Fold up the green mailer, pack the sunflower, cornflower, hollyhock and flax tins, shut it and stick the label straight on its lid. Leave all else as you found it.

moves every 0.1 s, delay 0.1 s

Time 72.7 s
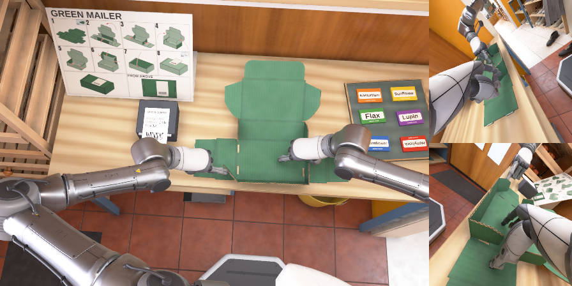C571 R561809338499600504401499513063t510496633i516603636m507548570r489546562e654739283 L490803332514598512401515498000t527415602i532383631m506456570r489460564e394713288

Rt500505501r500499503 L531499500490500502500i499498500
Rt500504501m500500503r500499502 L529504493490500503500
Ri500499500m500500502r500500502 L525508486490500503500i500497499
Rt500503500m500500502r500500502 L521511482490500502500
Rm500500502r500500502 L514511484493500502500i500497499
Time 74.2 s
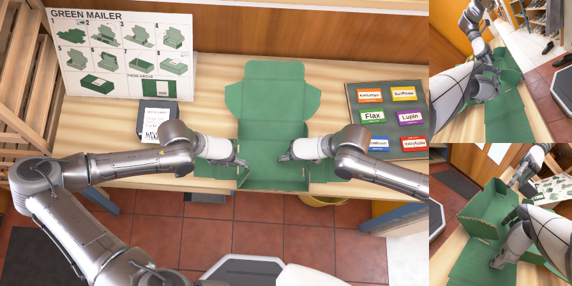C571 R561809338499600504401499513062t510497634i516604636m507547577r489544568e654739283 L503796335511599498401511496000t527415602i532381630m506456570r489460564e402714299

Rt500506501i500496501m500500497r500501497
Rt500504501i500497501r500501499
Ri500498500m501500500r500501501
Rm500500502r500500502
Rt500506501i500495501
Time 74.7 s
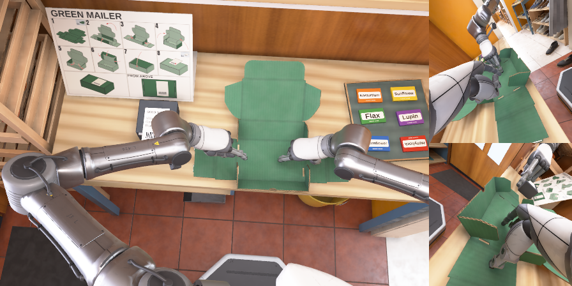C571 R561809338499600504401499513062t510497634i516604636m507547574r489545566e654739283 L502792339514599500401514496000t527415602i531382631m506456570r489460564e402712299

Rt500507501m499500500r500500499
Rt500507501m500500498 Lt499505507i498500501
Rt500507501 Lt494524523i493502502m501500502r500499501
Rt500507501r500500499 Lt486564535i490505503m501499504r500499504
Lt485578526i489506502m501497507r500498506
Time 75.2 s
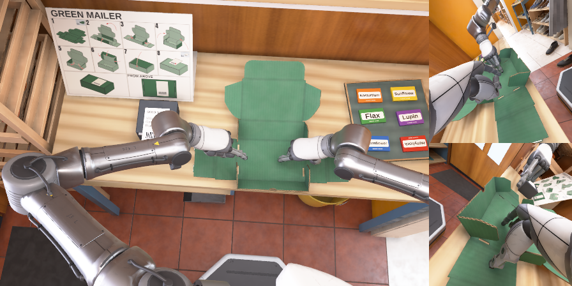C571 R561809338499600504401499513062t510497634i516603636m507547573r489545565e654739283 L502792339514599500401514496000t524426616i527382632m506457571r489459564e402712299

Lt488568510i492505502m501498506r500498506
Lt493541497m500498506r500498504
Lt497520496
hold
Lm500499501
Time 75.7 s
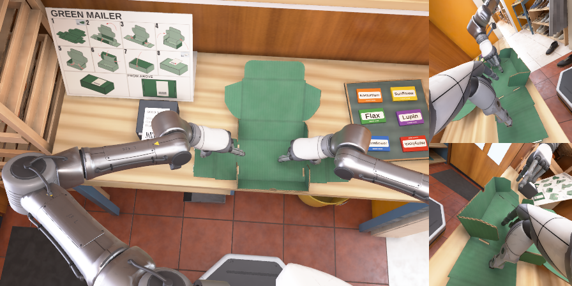C571 R561809338499600504401499513062t510497634i516604636m507547573r489545564e654739283 L502792339514599500401514496070t509507634i517388634m507454579r489457571e402712299

Rt500510501i500492501m500501498r500501499
Rt500511501i500491501m500501497r500501498
Rt500511501m500500497r500501497
Rt500510501i500492501m500500497
Rt500508501i500493501
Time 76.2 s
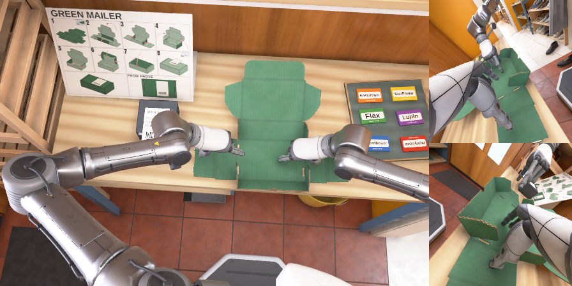C571 R561809338499600504401499513063t510497634i516604636m507548569r489546562e654739283 L502792339514599500401514496073t509510633i517388634m507453580r489457571e402712299

Rt500507501i500494501m500501500
Rt500506501i500496501m500500502r500500502
Rt500505501i500497501m500499504r500499503
Rt500504500i500498500m500499504r500499504
Ri500497500m500499504r500499503
Rt500507501i500494501m500500502
Rt500506501i500495501m500501500r500500499
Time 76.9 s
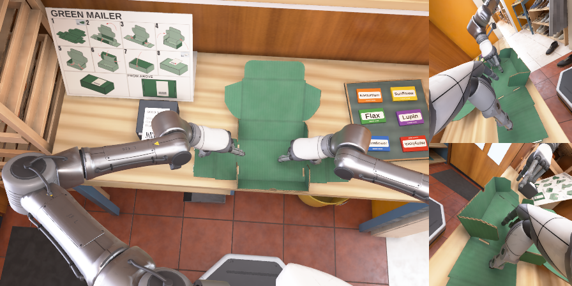C571 R561809338499600504401499513063t510497633i516604635m507547574r489545566e654739283 L502792339514599500401514496073t509510633i517388634m507453580r489457571e402712299

Rt500505501i500496501m500500499r500500499
Rt500504501i500498501m500500501r500500501
hold
Ri500499500m500500502r500500502
Ri500498500m500500502
Rt500509501i500493501m500499500
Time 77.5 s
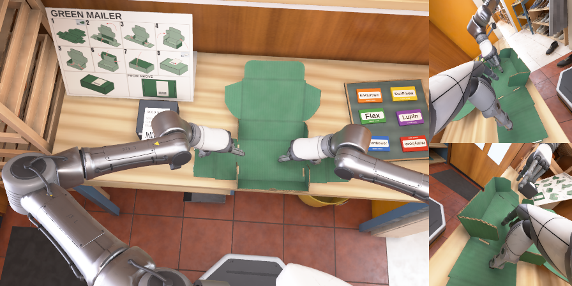C571 R561809338499600504401499513062t510497634i516604636m507547575r489545567e654739283 L502792339514599500401514496073t509510633i517388634m507453580r489457571e402712299

Rt500509501m500500497r500500498
Rt500507501i500495501r500500497
Rt500506501i500496501
Rr500500499
Rt500505501r500500501
Rt500507501i500495501
Rt500509501i500493501r500500499
Rt500511501i500491501m500501498r500501498
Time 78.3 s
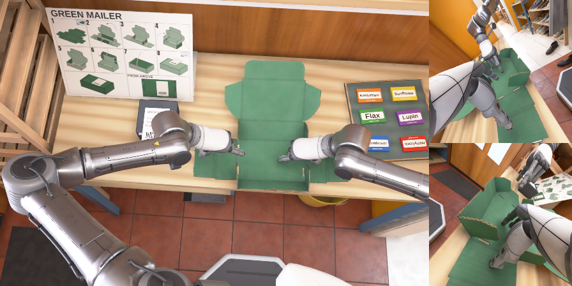C571 R561809338499600504401499513062t510497634i516604636m507547573r489545565e654739283 L502792339514599500401514496073t509510633i517388634m507453580r489457571e402712299

Rt500511501i500490501m500500497r500501497
Rt500511501m500500497r500501497
Rt500510501i500492501m500501497r500501498
Rt500508501i500494501m500501499
Rt500506501i500495501m500500501r500500501
Rt500505501i500497501m500499503r500499503
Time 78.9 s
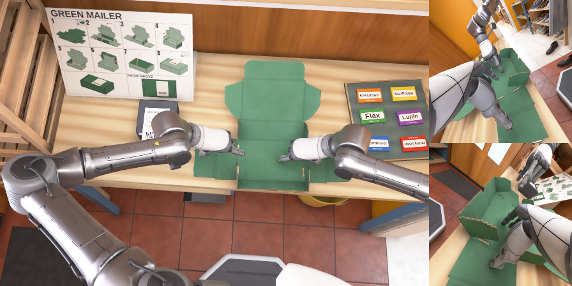C571 R561809338499600504401499513063t510497634i516604636m507548569r489546561e654739283 L502792339514599500401514496073t509510633i517388634m507453580r489457571e402712299

Rt500504501m500499504r500499504
Ri500498500m500499504r500499504
Rt500507501i500495501m500500503 L502500503501500500500t501495501i500506501
Rt500511501i500491501m500500499r500500499 L506500510503501502500t501493501i499509501
Rt500511501m500500497r500501497 L511499517504501503500
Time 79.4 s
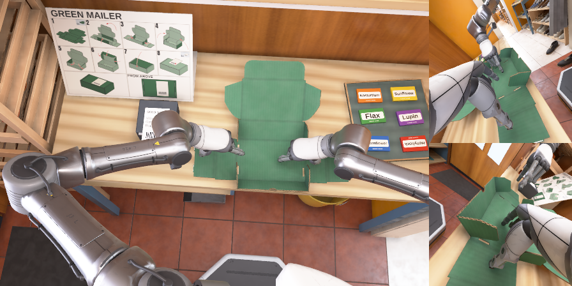C571 R561809338499600504401499513062t510497634i516604636m507547574r489545566e654739283 L503792340513599501401513496069t509507634i517392635m507453580r489457571e402712299

Rt500510501 L513499519504501504500t501496500i500505500
Rt500509501i500493501m500501497r500501497 L512499519505501504500t500497500i500505500
Rt500508501i500494501 L512498519505501504500t500496500i500505500e514499515
Rt500507501i500495501m500501500r500500499 L512498519505501503500t501496500i500505500e515500515
Rt500506501i500496501r500499501 L512499519505501503500i500505500
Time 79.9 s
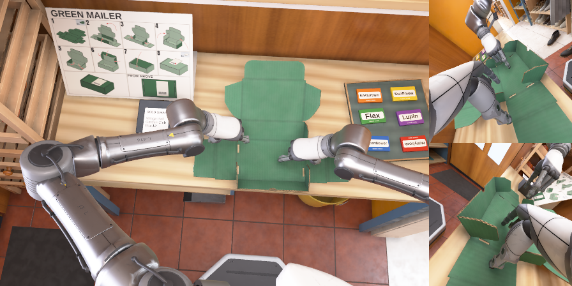C571 R561809338499600504401499513063t510497634i516604636m507548569r489546562e654739283 L509792350507599509400507499057t510500634i516402635m507453580r489457571e409713306

Rt500505501m500499503r500499503 L511499519505501504500t501497500i500505498
Rt500505501m500499503 L511499519505501504500t501496500i500505496
Rt500507501i500495501 L510500516504501503500i500505495
Rt500509501i500492501m500501500 L506503510t501496500i500504495
Rt500511501i500490501m500501498r500500498 L502506504t501496498i500505495
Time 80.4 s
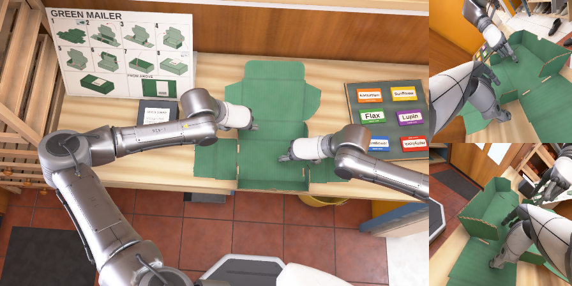C571 R561809338499600504401499513062t510497634i516604636m507547573r489545564e654739283 L515792360501599517400501502047t511495634i516411631m507453580r489457571e417715312

Rt500511501m500500497r500501497 L500508500501500500500t501496497i500504495
Rt500510501i500491501m500500497 L500508500t501496496i500505495
Rt500509501i500493501r500501498 L500508500t501495495i500504497
Rt500507501i500495501r499500500 L500509500t501495495i500505498
Rt500505501i500496501m500500501r500499501 L500509499t501496495i500504499
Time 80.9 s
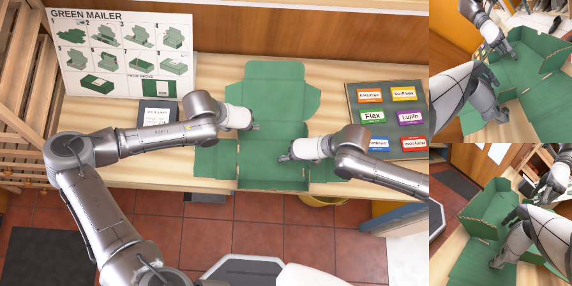C571 R561809338499600504401499513063t510497634i516604635m507548569r489546561e654739283 L515796360501598517400501502035t513487629i516418624m507453580r489457571e418717313

Rt500504501i500497501m500499503r500499503 L500508500t501496495i501505500
Ri500498500m500499504r501499504 L500508500t501496496i501505500
Rt500505501i500496501m500500504 L500507500t501496497i501505500
Rt500509501i500492501m500500501 Lt501496499i501505500
Rt500509501m500501498r500500498 Lt501496500i500505500
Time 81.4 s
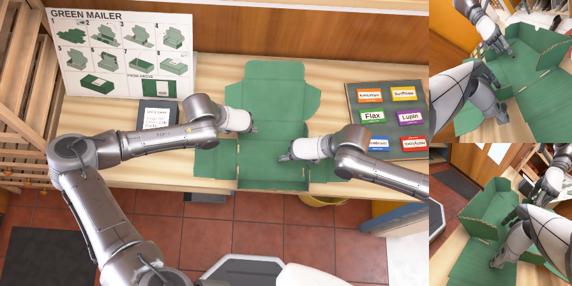C571 R561809338500600504401499513062t510497634i516604636m507547574r490545565e654739283 L515800360501598517400501502026t515481622i518425623m507453580r489457571e419720312

R502512498t500511501i500491501m500500497 Lt501496500i500504500
Rt500510501m500500497r499501497 Li500505500
Rt500509501i500492501m500500497r500501497 Lt501495500i501505500
Rt500508501i500494501r500501498 Lt501495500i501505500
Rt500506501i500495501m500501500r500500499 Lt501495500i501505500
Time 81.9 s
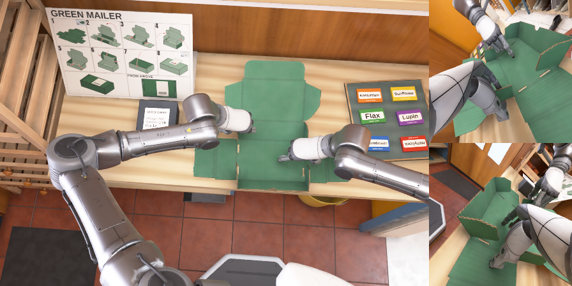C571 R561809338500600504401499513062t510497634i516604635m507548569r489546562e654739283 L515800360501598517400501502016t515475622i518432624m507453580r489457571e419720312

Rt500505501i500496501m500500502r500499502 Lt501495500i500505500
Ri500497501m500500504r500499503 Lt501495500i500505500
Rm500499504r500499504 Lt501495500i500505500
Rt500507501i500495501 Lt501495500i501505500
Rt500511501i500491501m500500499r500501500 Lt501495500i501505500
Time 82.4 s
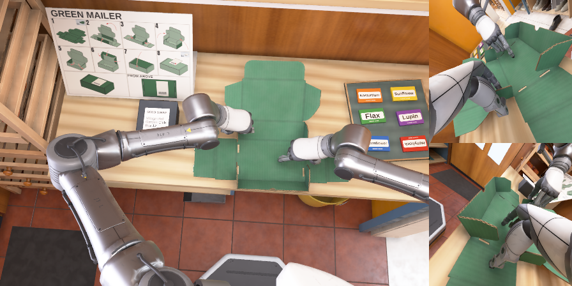C571 R561809338500600504401499513062t510497634i516604636m507547573r489545565e654739283 L515800360501598517400501502005t517467622i519439624m507453580r489457571e419720312

Rt501513501i501488501m500500497r500501497 Lt501495500i501505500
Rt501513501 Lt501495500
Rt500512501i500489501m500500497r500501497 Lt501495500
Rt500509501i500492501m500501498 Lt500499500
Rt500507501i500494501 Lt500495498i501507496m500500499
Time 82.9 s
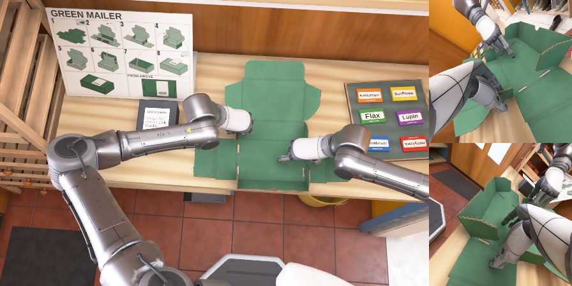C571 R561809338500600504401499513062t510497634i516604635m507548570r489546562e654739283 L515800360501598517400501502000t518461622i520444624m507453580r489457571e419720312

Rt500505501i500496501m500500501r500499501 Lt501488495i503514491m500500497r500500497
Ri500497501m500499503r500499503 Lt502480491i504520486m500500496
Rt500504501i500498501m500499504r500498504 Lt502480491r500500497
Rt500503500m500500505r500499504 Lt502480491i505520486m500500497r500500497
Rt500504500i500497500m500500504r500499503 Lt502481491m500500497r500500497
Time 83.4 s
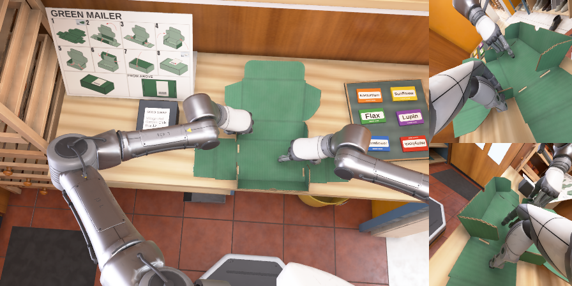C571 R561809338500600504401499513062t510497634i516604636m507547572r489545564e654739283 L515800360501598517400501502000t518459622i520445623m507453576r489457568e419720312

Rt500508501i500493501m500500502r500500501 L499500498t501481491m500500497r500500497
Rt500508501i500492501m500500498r500501498 L498501489503500500500t502481491m500500497r500499497
Rt500506501i500494501m500500497 L498503481507500500500t501481492m500500497r500499497
Rt500505501i500496501 L498506477511500500500t501481492m500500497r500499497
Rt500504501i500497501m500500501r500499500 L499508478514499500500t501481492m500500497
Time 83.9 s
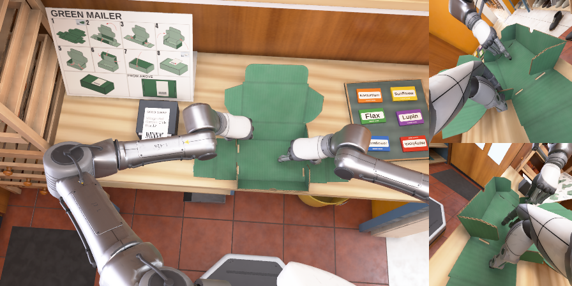C571 R561809338500600504401499513062t510497634i516604635m507547573r489545564e654739283 L515800355502597525400501502000t518459622i520445623m507453572r489456563e416723309

Rt500503501i500498501r500499502 L500511480515499500500t501481492m500500497r500499498
Rm500500503 L501512483514500500500t501482491m500499498
Rt500505501i500496501r500500502 L500510487510500500500t501482491m500499498r500498499
Rt500510501i500491501m500500499r500501500 L500508492506500500500t501482491
Rt501515501i501486501m500500497r500501498 L501506496t501482492
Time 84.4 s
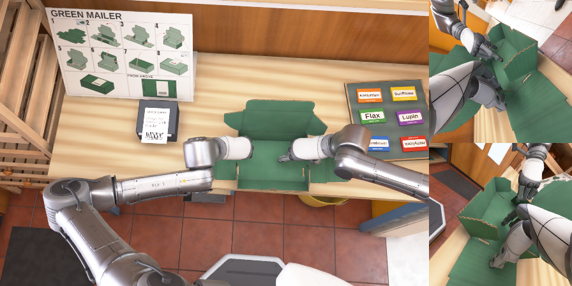C571 R561809338500600504401499513062t510497634i516604636m507547575r489545566e654739283 L515805348503589546400502502000t518459622i520446623m507452568r489454560e412740293

Rt501518501i501483501r500501497 L500505497t501481492
Rt501516501i501485501m500500497 Lt501481492
Rt500513501i500488501m500500497r500501497 Lt501481491
Rt500509501i500492501m500500497 Lt501481491
Rt500506501i500494501m500501498 Lt501481491
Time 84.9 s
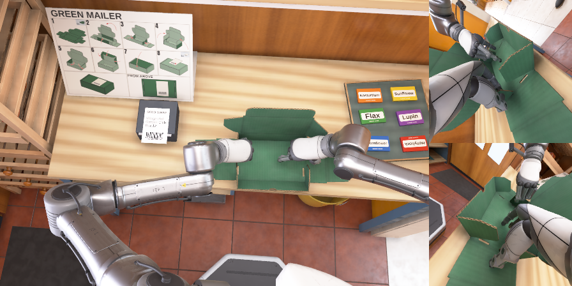C571 R561809338500600504401499513061t510498634i516603635m507547570r489546562e654740283 L515805348503588547400502502000t518459622i520446623m507452568r489453560e412743291

Rt500504501i500497501m500501500r500499500 Lt501481492
Rt500503501m500500503r500499502 L500503499t501481492
Rt500502500i500498500m500499504r500498504 L500504499t501481492
Ri500498500m500499505r500499504 Lt501481491
Rt500505500i500496501m500500503 Lt501481491
Rt500504500i500497501m500500501 Lt501481492
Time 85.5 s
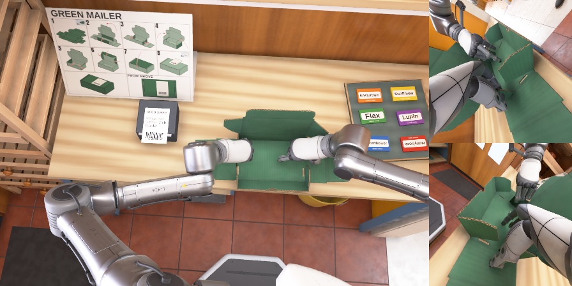C571 R561809338500600504401499513061t510498634i516604635m507547573r489545565e654740283 L515806348503588547400502502000t518459622i520446623m507452568r489453560e412743291

Rt500503501 Lt501481492
Rt500502500i500498500m500500501r500500501 Lt500481492
Rt500501500i500499500 Lt500481492
Rt500501500m500500502r500499502 L500503500t500481492
Rm500500502r500499502 L500504500t500481492
Rm500500502 Lt500481492
Rm500500502r500500501 Lt500481492
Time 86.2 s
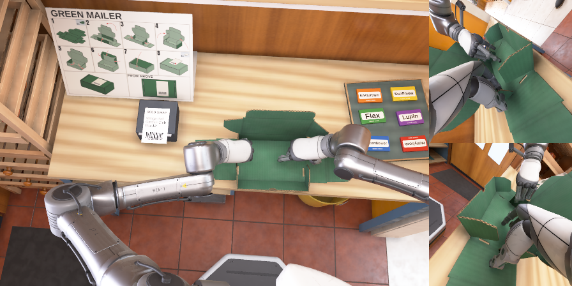C571 R561809338500600504401499513061t510498633i516604635m507547576r489544568e654740283 L515806348503588547400502502000t518459622i520446623m507452568r489453560e412743291

Rr500500501 Lt500481492
Lt500481492
R502510498r500500501 Lt500481492
R502505498 Lt500481492
R502500498m500500501 Lt500481492
R501495499 Lt500481492
R501491499m500500502r500500502 Lt500481492
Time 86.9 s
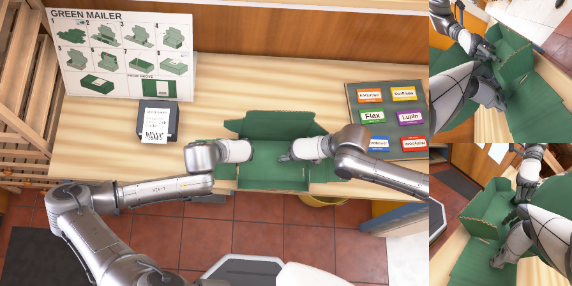C571 R561809338501600503401500513060t510499634i516605635m507547579r489544570e654739283 L515806348503588547400502502000t518459621i520446623m507452568r489453560e412743291

R500492499t500498500i500501500 Lt500481492
Lt500481492i504519487
Rt500499500 Lt500481492
Lt500481492
L500499499500500500500t500481492
Lt500481492
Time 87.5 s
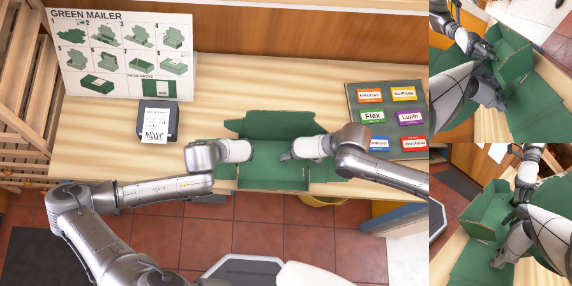C571 R562806338501600503401501514062t510498634i516605635m507547580r489544572e655738283 L515806348503588547400502502000t518459621i520446623m507452568r489453560e412743291

R500499499 Lt500481492
L500501499t500481492
Lt500481492
Lt500481492
L499504499t500481492
R500501499 L499507499t500481491
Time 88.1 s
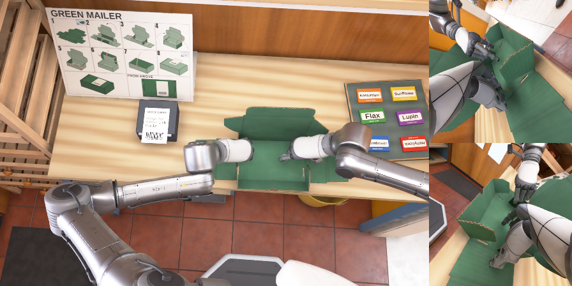C571 R562806338501600503401501514062t510498634i516605635m507547580r489544572e655738283 L516806348503588547400502502000t518459622i520446623m507452568r489453560e412743290

Lt500481492
L499505499499500501500t500481492
Lt500481492
Lt500481492
Rt500501500i500498500 Lt500481492
